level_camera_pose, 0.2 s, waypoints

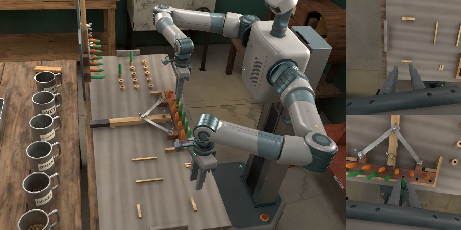R 116 1071 1440, 0 100 0, -21 0 98, 15. L 167 1024 861, 0 100 1, -39 -1 92, 34. Base. Camera 1204, 5 64 77, 100 -8 0
R529768610500600500479500598015 L542756465500600501461499592034 B500500500

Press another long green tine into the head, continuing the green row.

R529772610500600500479500598000
